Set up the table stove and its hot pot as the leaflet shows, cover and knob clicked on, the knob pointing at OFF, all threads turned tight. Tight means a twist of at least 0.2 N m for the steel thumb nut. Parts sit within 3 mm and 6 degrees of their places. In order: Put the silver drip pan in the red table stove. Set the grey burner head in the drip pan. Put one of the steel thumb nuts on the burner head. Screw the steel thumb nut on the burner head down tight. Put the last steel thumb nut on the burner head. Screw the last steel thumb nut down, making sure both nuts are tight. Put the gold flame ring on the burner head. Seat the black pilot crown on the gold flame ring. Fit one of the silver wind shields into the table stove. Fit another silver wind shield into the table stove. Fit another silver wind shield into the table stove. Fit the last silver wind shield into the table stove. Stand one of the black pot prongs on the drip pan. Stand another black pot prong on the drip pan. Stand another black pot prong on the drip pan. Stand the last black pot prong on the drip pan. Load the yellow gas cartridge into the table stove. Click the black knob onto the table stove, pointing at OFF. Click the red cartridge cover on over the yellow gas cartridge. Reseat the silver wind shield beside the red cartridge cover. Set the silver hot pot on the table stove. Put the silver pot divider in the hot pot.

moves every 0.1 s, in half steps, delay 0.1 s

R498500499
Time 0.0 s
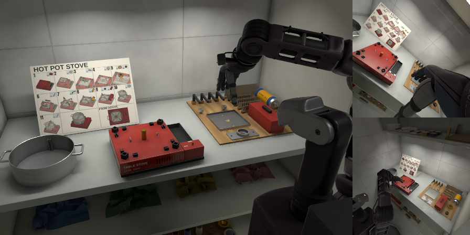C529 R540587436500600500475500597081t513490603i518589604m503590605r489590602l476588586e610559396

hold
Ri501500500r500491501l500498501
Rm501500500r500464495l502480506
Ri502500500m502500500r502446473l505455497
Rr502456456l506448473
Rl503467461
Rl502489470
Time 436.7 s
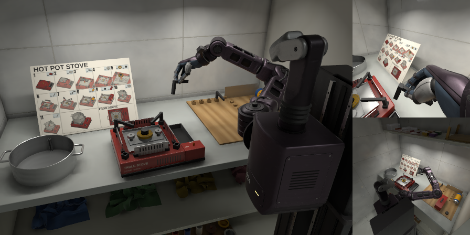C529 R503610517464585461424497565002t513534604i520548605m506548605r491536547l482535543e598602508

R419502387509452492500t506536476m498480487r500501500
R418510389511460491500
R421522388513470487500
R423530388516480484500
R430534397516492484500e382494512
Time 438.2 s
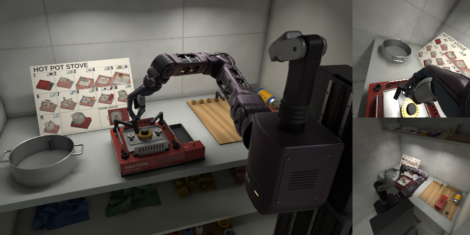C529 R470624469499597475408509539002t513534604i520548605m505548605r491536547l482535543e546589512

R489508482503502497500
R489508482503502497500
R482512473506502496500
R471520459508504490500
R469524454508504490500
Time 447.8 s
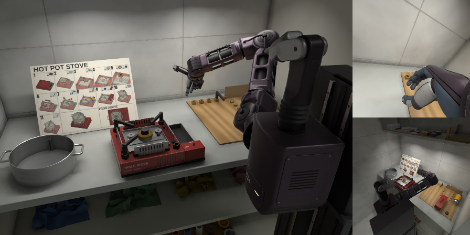C529 R523633552477595519544493590021t513523604i519556605m505556605r492533555l482533550e584570502

R589520594501560498500e467492504
R592522591501560498500e462502513
R592524587501560496500e454510519
R588524579501558496500e452522524
R577524567501554496500e450530526
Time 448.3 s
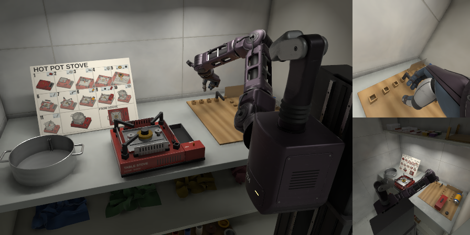C529 R546639575491596527583493556021t513523604i519556605m505556605r492533555l482533550e575571505

R564520555501544498500e456534524
R551514544503534499500
R534510530503524499500
R522506518501516498500e479524512
R510502508501508498500e483512507
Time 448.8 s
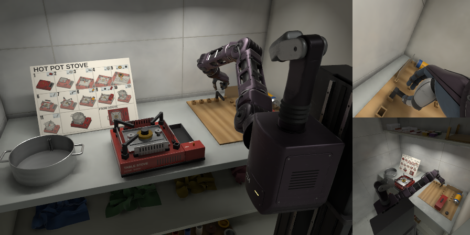C529 R558643585498596528595492531021t513523604i519556605m505556605r492533555l482533550e568578509

hold
R501498498
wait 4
R496498499
hold
hold
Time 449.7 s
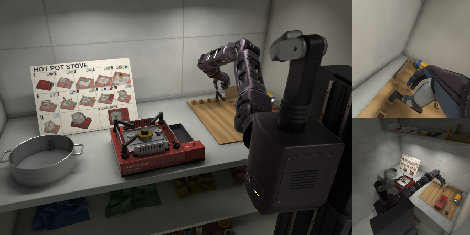C529 R559643586500596528595491529021t513523604i519556605m505556605r492533555l482533550e567579510

hold
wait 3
R499508497
R497518497
R497530497
R496534499499502502500
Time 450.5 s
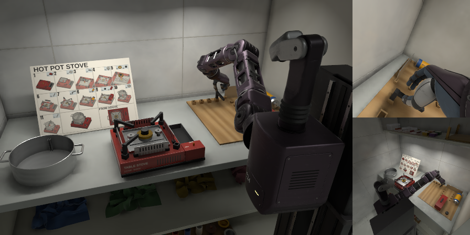C529 R559646586500596528595491529021t513523604i519556605m505556605r492533555l482533550e566580510

R496530499
R499518497
R499510497
R499502497
hold
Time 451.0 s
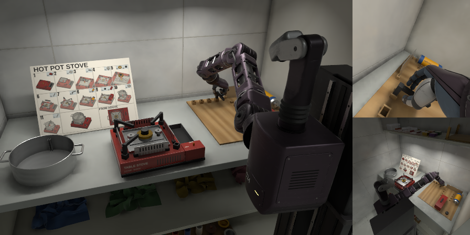C529 R559652587499596528596492528021t513523604i519556605m505556605r492533555l482533550e565583512

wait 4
Rt500505500i500496500m500496500
hold
Ri500496500m500496500
Rt500504500i500496500m500496500
Rt500503500i500496500m500496500
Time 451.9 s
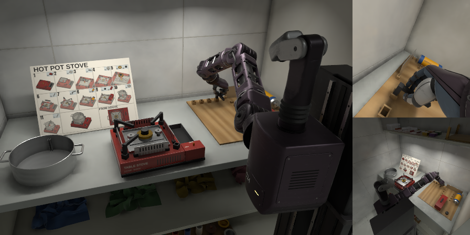C529 R559652587499596528596492528012t513527604i520552605m505552605r492533555l482533550e565583512

Rt500503500i500496500m500496500
Rt500504500i500495500m500496500
Ri500495500m501500500
Rt499500500i500498500m500499500
Rt501516494i499493497m499492496r500500499l500500499
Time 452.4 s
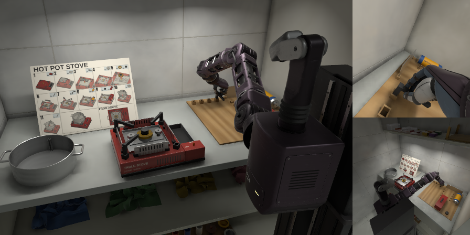C529 R559652587499596528596492528006t513530605i520548606m506548605r492533555l482533550e565583512

Rt504530484i497486493m498485492r500500497l500500498
Rt506539474i496480489m498481488l501500498
Rl501501498
Rt506538475i496480489m495481488r500500498l501501498
Ri496479489r500500498
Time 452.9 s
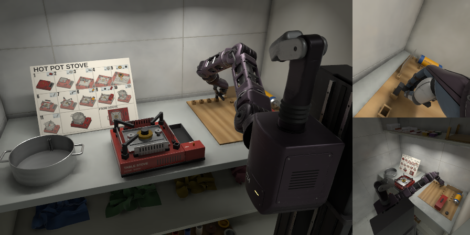C529 R559652587499596528596492528002t513533604i519547605m506547605r492534552l483534547e565583512

Rt506537476m497480488r500500498l500500498
hold
Rr500500498l500500498
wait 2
Rt506537475r500501498l500501499
hold
R499490497
R499478497
R499462496
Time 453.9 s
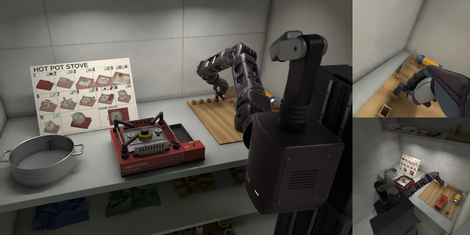C529 R559651587499596528596492528002t513533604i520547605m506547605r492534548l482535543e565582511

R499452496
R493448489499488497500e502466486
R484452478499472497500e512450477
R475462467499456497500
R471470459497444495500t506537476r500501499l500501499
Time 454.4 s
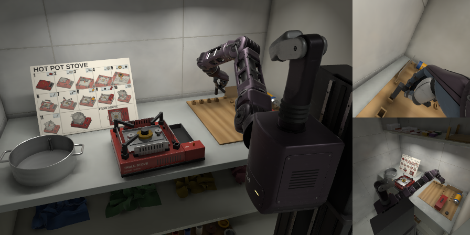C529 R556640584497596527591491541001t513533604i520547605m506547605r492534548l482535543e569572506

R470474457497440495500
R468476456499440496500
R468476456499440496500
R468478456499440496500
R466478455499440496500
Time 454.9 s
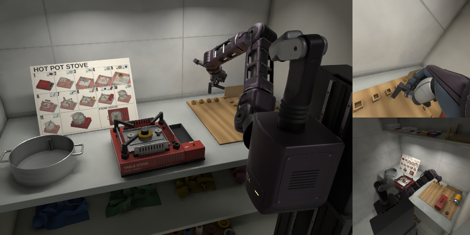C529 R549634574489597523561488578002t513533604i520547605m506547605r492535547l482536543e577562498

R467478453502440494500
R467480451502440494500e562506478
R467482451501442496500e602558498
R467484451501444496500e618602513
R469486448503444497500e604620517
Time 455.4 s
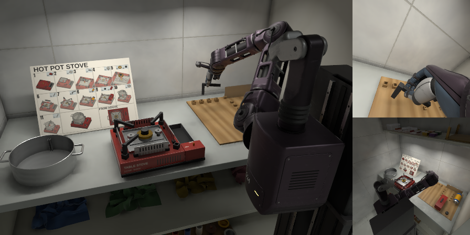C529 R540629562483597516512485598002t513533604i520547605m506547605r492535547l482536543e594563492

R466488443503442497500e575616514
R462488435503438497500e552600509
R463490433503438497500e534582505
R463490433505440497500e522566505
R463490433505440497500e511570510
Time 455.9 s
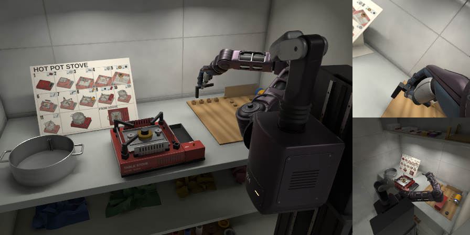C529 R531626546479597509455482588002t513533604i520547605m506547605r492535547l482536543e614593495

R463490433503440499500e498580518
R463490433503440499500e487594525
R463490433504438499500e474582527
R463492433504438499500e476552522
R464492431504438499500e472530520
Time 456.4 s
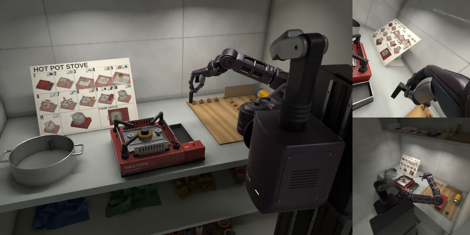C529 R522624529477597502417479551002t513533604i520547605m506547605r492535547l482536543e611612500

R464492429504440501500
R465494427504438501500
R469498427504438501500e473504518
R472498424503438503500e468506519
R475498422501440503500e463514522
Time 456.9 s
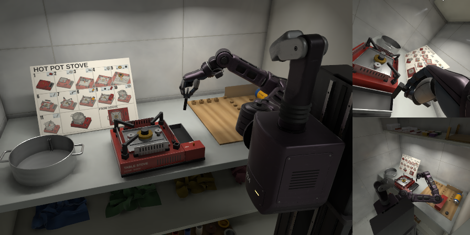C529 R515622512477597495403477505002t513533604i520547605m506547605r492535547l482536543e605615504

R477500421501440503500e459506522
R478504419501438503500e462492521
R479506417501438504500e460492520
R481504416501440504500e458482520
R481504416501440504500e451484522
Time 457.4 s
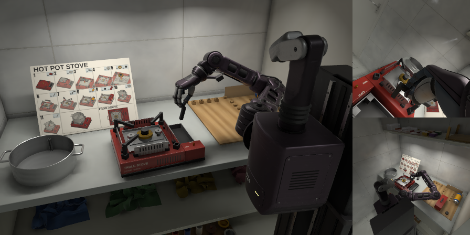C529 R509623490479597485419474448002t513533604i520547605m506547605r492535547l482536543e594615510

R481506418501440504500
R480506420499442504500t507537476i495478488m498480487r499501500
R481508429499448504500
R487520443499460502500
R492528460499472502500
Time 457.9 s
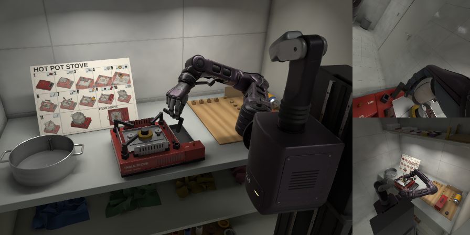C529 R505624472485596477451472417001t513533604i520547605m505546605r491536547l482536543e580613515

R496530480
R500524494500496500500
hold
R501502498
hold
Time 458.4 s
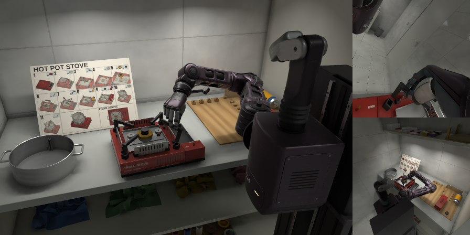C529 R504630467487596475463472411001t514533604i520547605m505546605r491536547l482536543e577613515

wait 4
R496504507499498502500
R496508513499494504500
R496512513
R498514508t505537477m499481488
R497510501
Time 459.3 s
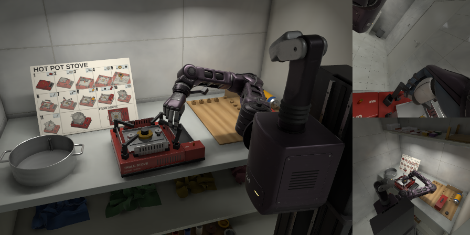C529 R504632469486595474466470411001t514533604i520547605m505546605r491536547l482536543e577614515

R500506500
R504502499
R506500500
R508498501
R506500500
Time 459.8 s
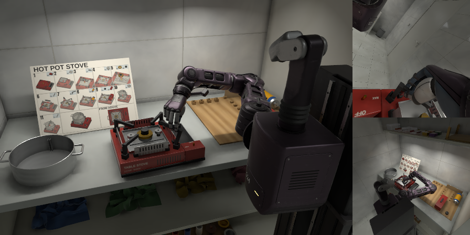C529 R504634470486596474465471411002t513532604i519547605m505546605r491536547l482536543e579614515

R503502499501498496500
R497504497502498492500
R489504494505500485500
R484504493509500478500
R482504492511500474500
